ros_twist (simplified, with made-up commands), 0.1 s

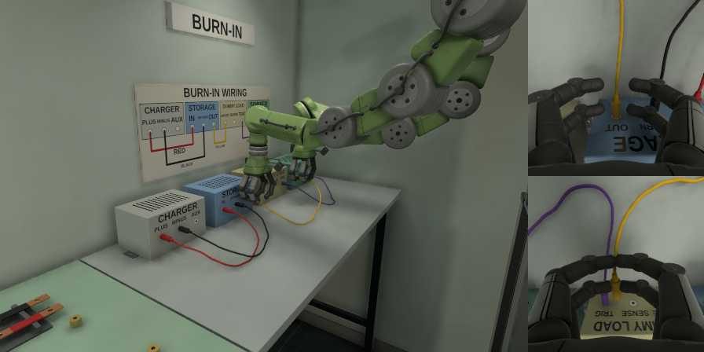R 556 -149 77, 1 -1 -100, 1 100 -1, 0, tips 18 -7 130, 18 5 130, -18 11 128, -18 -12 128. L 613 57 54, 0 1 -100, 7 100 1, 28, tips 19 22 131, 18 -22 130, -18 -22 131, -18 22 131. Base. Camera 52 879 397, 53 -81 -25, -84 -55 1

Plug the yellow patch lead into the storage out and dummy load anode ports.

right_twist: {linear: {x: 0.006, y: 0.041, z: 0.001}, angular: {x: 0.00, y: 0.00, z: 0.00}}
right_gripper: {position: 0.000}
right_thumb: {thumb_x: 0.000, thumb_y: 0.000, thumb_z: 0.000}
right_index: {index_x: 0.000, index_y: 0.000, index_z: 0.000}
right_middle: {middle_x: 0.000, middle_y: 0.000, middle_z: 0.000}
right_ring: {ring_x: 0.000, ring_y: 0.000, ring_z: 0.000}
left_twist: {linear: {x: -0.125, y: 0.036, z: 0.074}, angular: {x: 0.00, y: 0.00, z: 0.00}}
left_gripper: {position: 0.028}
left_thumb: {thumb_x: 0.000, thumb_y: 0.000, thumb_z: 0.000}
left_index: {index_x: 0.000, index_y: 0.000, index_z: 0.000}
left_middle: {middle_x: 0.000, middle_y: 0.000, middle_z: 0.000}
left_ring: {ring_x: 0.000, ring_y: 0.000, ring_z: 0.000}
cmd_vel: {linear: {x: 0.000, y: 0.000}, angular: {z: 0.00}}
